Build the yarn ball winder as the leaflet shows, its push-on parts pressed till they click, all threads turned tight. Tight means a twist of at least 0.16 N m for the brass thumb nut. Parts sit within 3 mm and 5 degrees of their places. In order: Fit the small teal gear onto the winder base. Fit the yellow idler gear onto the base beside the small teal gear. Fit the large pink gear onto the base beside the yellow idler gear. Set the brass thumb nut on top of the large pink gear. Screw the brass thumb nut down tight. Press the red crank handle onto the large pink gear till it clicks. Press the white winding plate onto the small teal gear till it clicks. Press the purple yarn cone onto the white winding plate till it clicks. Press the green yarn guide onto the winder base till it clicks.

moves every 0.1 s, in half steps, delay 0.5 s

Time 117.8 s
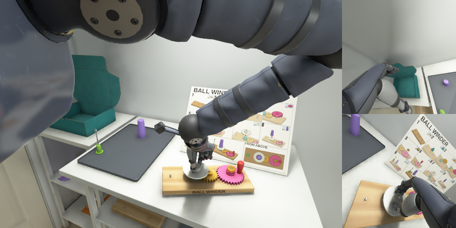C523 R518600379500600500538500592024t514531624i525569625m506571625r490542556l478542551e564499329 L416481448500600500503500400096t515512623i521394624m504394625r487393622l472396602e350464389

R488454514500498500500t501492500i499503500m500503500r500498507l500499504
R476454530500496500500i499500500m500499500r500500504l500499503
R461462555500496500500t500497500m500498500r500500504
R446474574500494500500r500500502l500500502
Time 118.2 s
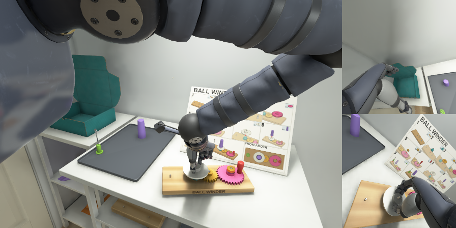C523 R518599379500600500538500592031t514528624i525573625m506575625r490542556l478542551e564499328 L416481448500600500503500400096t515512623i521394624m504394625r487393622l472396602e350464389

R439482584500492500500r500500502l500500502
R437484585500492500500r500500502e470532580
R437486585500494500500l501500502e464526585
R439488584500494500500r500499501
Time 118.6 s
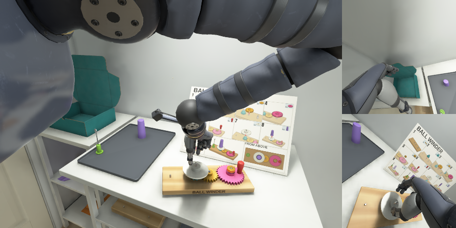C523 R515590382500600500537500593046t515518625i524578625m506580625r490541562l478540555e564496327 L416481448500600500503500400096t515512623i521394624m504394625r487393622l472396602e350464389

R437490582500494500500
R437492585501494499500
R437494585501494499500
R439494584500494500500e442512570
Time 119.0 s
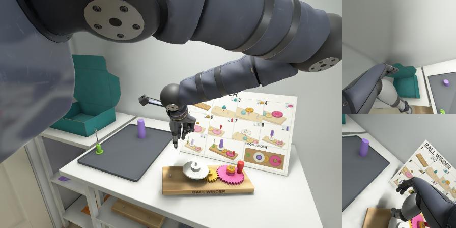C523 R502585400500600500532500595046t515516624i523577625m506578625r490541565l478539558e560503341 L416481448500600500503500400096t515512623i521394624m504394625r487393622l472396602e350464389

R439496584500494500500e439508567
R437498585501494501500e437508561
R436502584501494501500
R439504581501494499500
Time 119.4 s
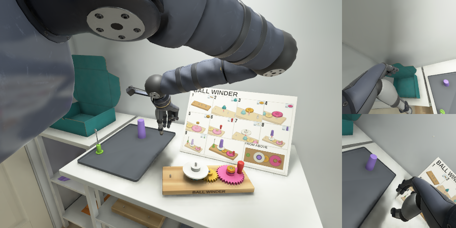C523 R488583418500600500527500596046t515516624i523577625m506578625r490540566l479540559e550508358 L416481448500600500503500400096t515512623i521394624m504394625r487393622l472396602e350464389

R443508574501494499500
R452512566501496501500
R469516545501498501500
R482518525
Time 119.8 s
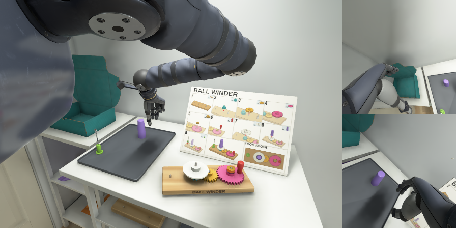C523 R473582440500600499522501597046t515516624i523577625m506578625r490540566l479540559e532511376 L416481448500600500503500400096t515512623i521394624m504394625r487393622l472396602e350464389

R494512508
R499504501
hold
hold
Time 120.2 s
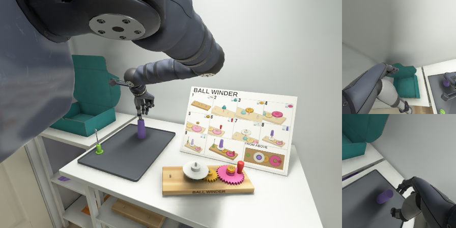C523 R461584456500600499519501598046t515516624i523577625m506578625r490540566l479540559e518514384 L416481448500600500503500400096t515512623i521394624m504394625r487393622l472396602e350464389

hold
hold
hold
hold
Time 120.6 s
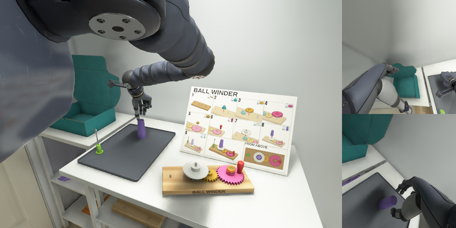C523 R459586458500600500519500598046t515516624i523577625m506578625r490540566l479540559e516515385 L416481448500600500503500400096t515512623i521394624m504394625r487393622l472396602e350464389

hold
R499516501e494500503
R496532501
R496540501
R499540501t500504500i500496500m500496500
R500530500t500505500i500495500m500495500
R500520497t500505500i501495500m500495500
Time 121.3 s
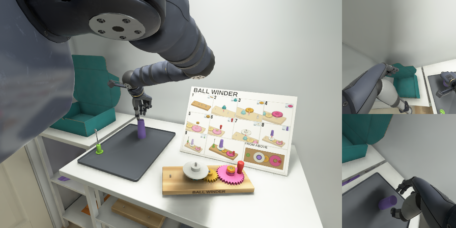C523 R459588458500600500519500598046t515516624i523577625m506578625r490540566l479540559e515515385 L416481448500600500503500400096t515512623i521394624m504394625r487393622l472396602e350464389

Rt500505500i501495500m500495500
R500502500t500504500i500495500m500495500
Rt500505500i500495500m500495500
Rt500505500i500495500m500495500
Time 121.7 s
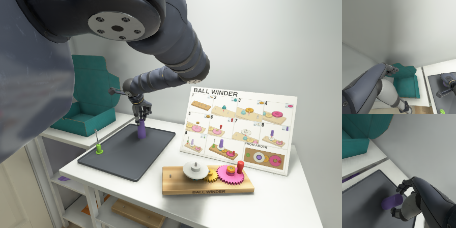C523 R459596458500600499519501598040t515519625i523574625m506574625r490540566l479540559e512519384 L416481448500600500503500400096t515512623i521394624m504394625r487393622l472396602e350464389

R499500499t501505499i500498499m500498499
Rt502515496i499494498m500493497r500500498l500500499
R500498497t503526491i498489496m499489495r500500497l500500497
R505482493500498500500t503528490i498486496m499487495r500500497
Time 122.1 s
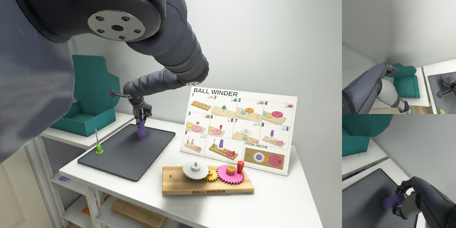C523 R459597458500600500519500598030t515524625i524569625m506569626r490540566l479540559e512520384 L416481448500600500503500400096t515512623i521394624m504394625r487393622l472396602e350464389

R515466484501496499500i498485496m499486495r500500497l501501498
R533460459501492499500r500500497l501501498
R549462435500490500500t502526491r500500497l501501498e583468466
R561466422499490501500r500500497l500500498
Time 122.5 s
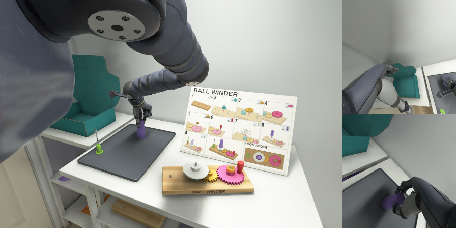C523 R459597458500600500519500598027t515526624i524568625m506568625r490540565l479540558e512520384 L416481448500600500503500400096t515512623i521394624m504394625r487393622l472396602e350464389

R564470416499490501500
R564474413500490500500r500501497l500500498
R566476412499490499500
R566480412497490500500e575464425
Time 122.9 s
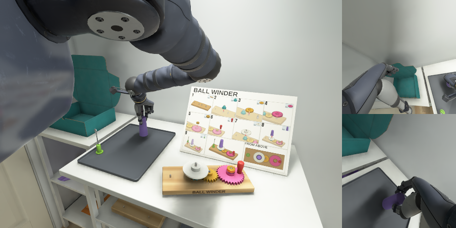C523 R465589449500600501513499599026t515527624i524568625m505568625r490540561l479541555e525515380 L416481448500600500503500400096t515512623i521394624m504394625r487393622l472396602e350464389

R566480412499490501500r499501499l500501499e568458421
R566480412500492500500
R566482412499492499500
R564484413497490500500t502527491r500502499
